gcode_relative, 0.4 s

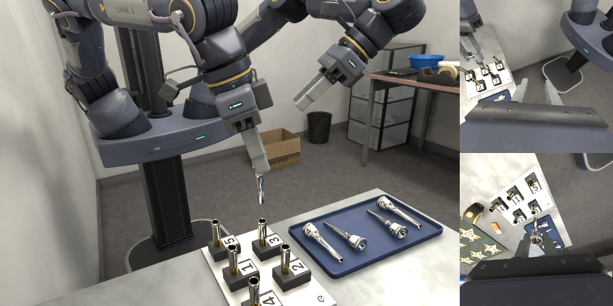R 667 -40 187, 15 25 -96, -86 51 0, 26. L 564 130 228, -41 -58 -70, -82 57 0, 36. Camera 1017 -273 387, -81 42 -41, 49 87 -7

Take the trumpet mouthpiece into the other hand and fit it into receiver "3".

T1 G91 G1 X4.1 Y-2.1 Z-11.7 A-0.8 B0.9 C-0.1 S0.2
T2 G91 G1 X0.1 Y0.4 Z0.0
